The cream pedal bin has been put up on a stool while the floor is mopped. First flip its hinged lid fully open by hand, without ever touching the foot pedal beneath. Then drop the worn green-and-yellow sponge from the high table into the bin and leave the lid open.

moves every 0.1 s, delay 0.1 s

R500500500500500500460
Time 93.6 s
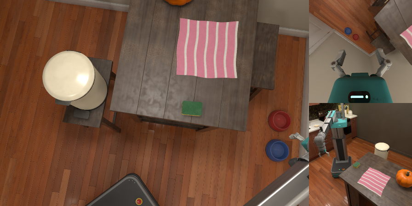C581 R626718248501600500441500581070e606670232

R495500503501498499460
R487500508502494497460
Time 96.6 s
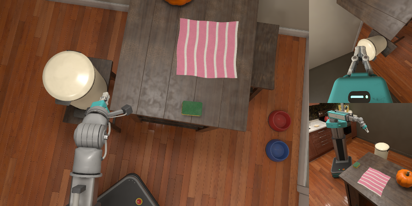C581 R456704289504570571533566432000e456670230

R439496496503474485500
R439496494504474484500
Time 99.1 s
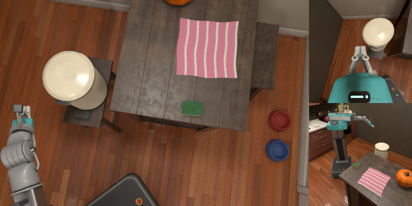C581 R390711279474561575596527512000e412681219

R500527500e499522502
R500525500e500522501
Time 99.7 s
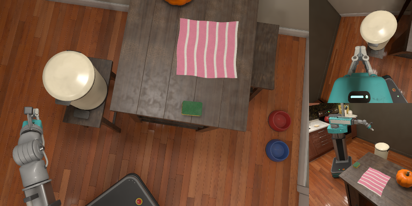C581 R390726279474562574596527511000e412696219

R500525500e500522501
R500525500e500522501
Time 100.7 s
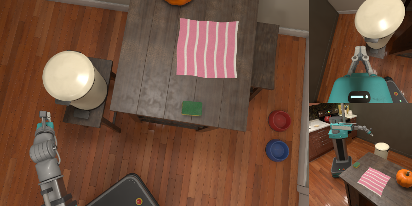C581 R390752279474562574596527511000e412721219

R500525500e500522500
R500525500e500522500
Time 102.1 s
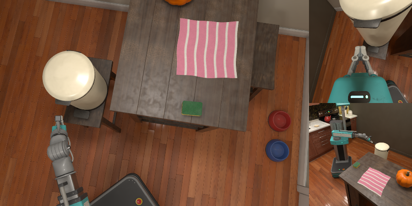C581 R390786279474561575596527512000e412756219

R500505500e500505500
hold
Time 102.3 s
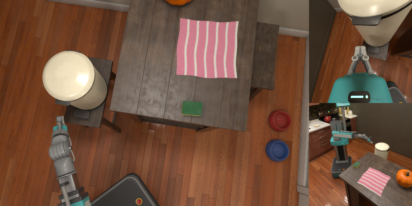C581 R390788279474560575596527512000e412759219

hold
R499505506496500499500
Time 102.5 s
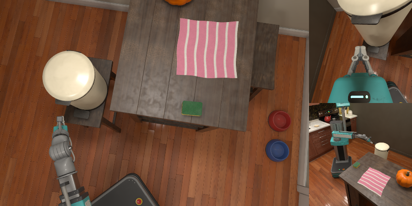C581 R390789279474560575596527512000e412759219

R498510514493500498500
R498510520493501498500
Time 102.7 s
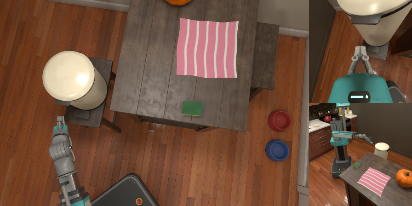C581 R390789280474562574596527511000e411759220

R500508522494502498500
R502506523496501498500
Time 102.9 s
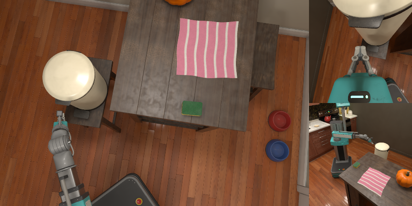C581 R390792284475567570596526509000e410759226

R502503522498501499500
R502498516502501501500
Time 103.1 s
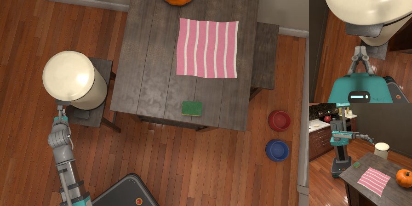C581 R390793289477569568597525507000e409759232

R502492510506501502500
R502488505509501503500
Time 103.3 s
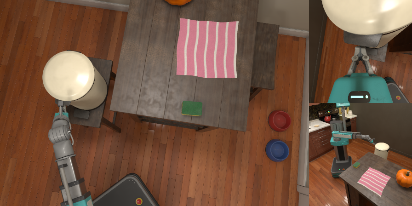C581 R390793293477569569597525507000e410759236

R501484502511501503500
R500482502512500503500
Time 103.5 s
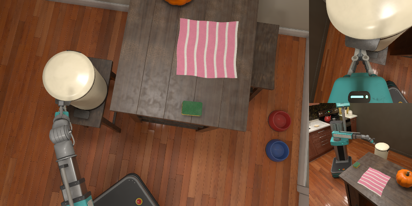C581 R391790294476564574596527508000e410759235

R500481502512500504500
R501478505514500505500
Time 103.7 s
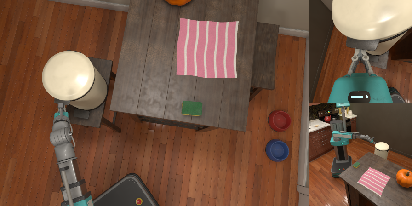C581 R391787295475556579595528510000e411759232

R502474508516501505500
R502472511517501505500
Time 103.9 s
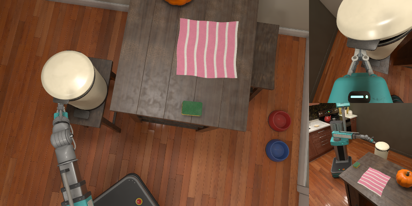C581 R391782296473547584594530513000e412759231

R502470512518501506500
R503468515518501506500
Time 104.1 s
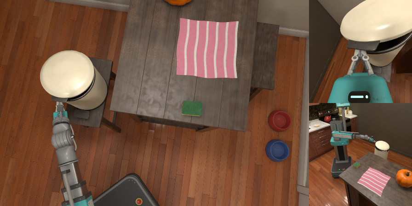C581 R392776298472535590593532516000e413759230

R503467518519501506500
R504467521519501506500
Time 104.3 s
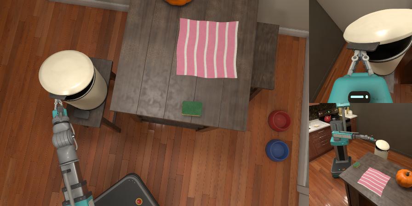C581 R392770301472521594592533520000e413759231

R504466524519501506500
R504466528519502505500
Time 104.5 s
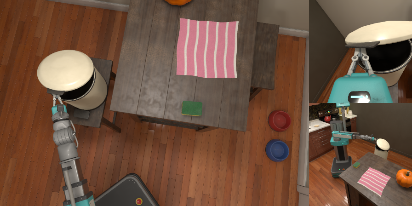C581 R393763305472506596591534524000e414759234

R505466532519502505500
R506468536518502505500
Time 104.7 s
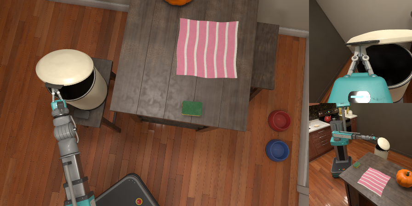C581 R394755310473491596590534528000e414759240

R506469540517502505500
R507473543516502504500
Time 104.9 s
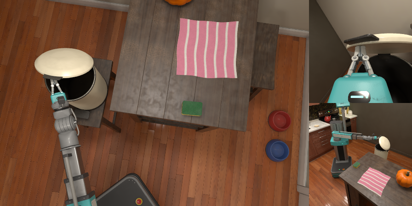C581 R395748318475477594589533531000e414759248

R507476545514503504500
R507481547511503503500
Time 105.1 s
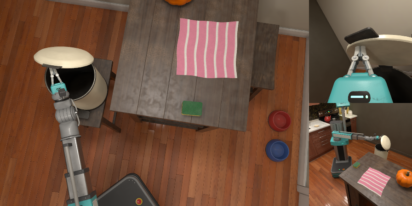C581 R396742327477466591588532534000e414759259

R507485548509502502500
R507491545506502501500
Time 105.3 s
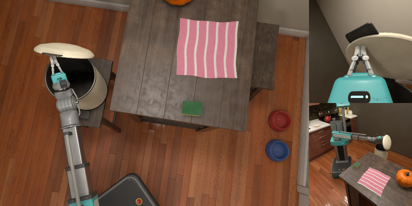C581 R398738337480457588588531535000e413759270

R506495539504502501500
R505498532
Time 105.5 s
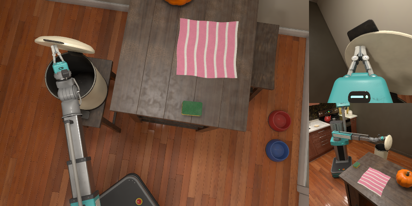C581 R400736347482453586589530535000e414759281

R504500526500501500500
R503500520
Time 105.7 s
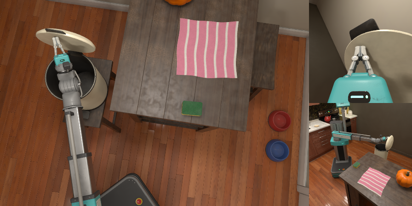C581 R401736355483451586589530535000e414759288

R502501515499501500500
R502501508
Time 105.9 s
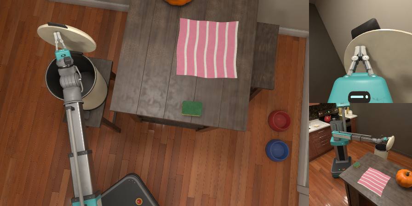C581 R401736359483452586589530534000e415759293

hold
R500501498499500500500
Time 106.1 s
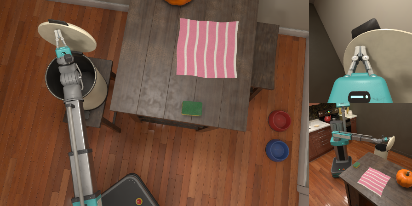C581 R402736361484452586589530534000e415759295

R499502493498500500500
R497504487497499499500
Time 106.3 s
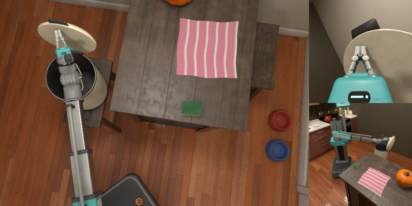C581 R402736361484452586589530533000e415759294

R497505484496499499500
R499503489
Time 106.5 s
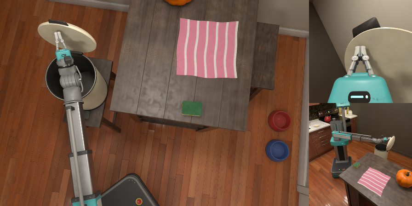C581 R401737358483454587589530533000e415759291

hold
hold
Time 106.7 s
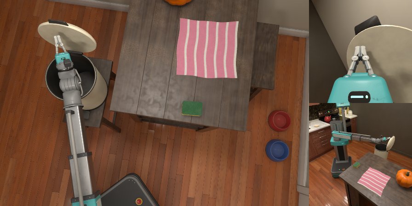C581 R401738355483456588589531533000e415759288

R508505497496500500540
R517512492491501501540
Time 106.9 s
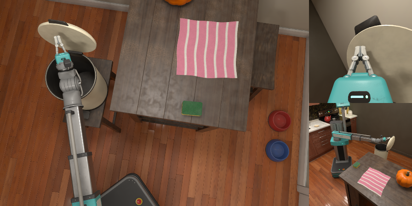C581 R401738355483456588589531533000e414759288

R527518488487501503540
R533524486484501504540
